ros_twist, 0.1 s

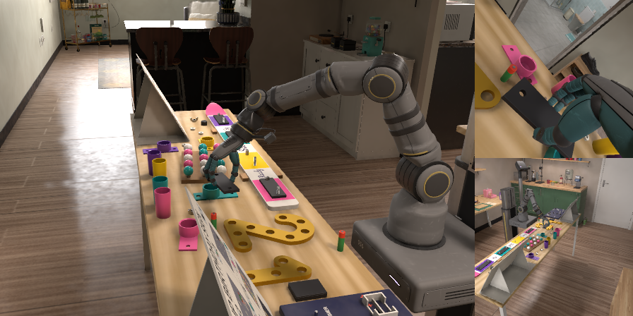R 501 -203 93, 2 0 -100, 99 14 2, 37, tips 13 14 104, 18 64 105, 4 64 105. Base. Camera 761 880 589, -25 -90 -36, -97 26 2

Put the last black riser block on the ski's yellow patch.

twist: {linear: {x: -0.102, y: -0.206, z: -0.007}, angular: {x: 0.00, y: -0.03, z: -0.11}}
gripper: {position: 0.023}
thumb: {thumb_x: 0.000, thumb_y: 0.000, thumb_z: 0.000}
index: {index_x: 0.000, index_y: 0.000, index_z: 0.000}
middle: {middle_x: 0.000, middle_y: 0.000, middle_z: 0.000}
cmd_vel: {linear: {x: 0.000, y: 0.000}, angular: {z: 0.00}}
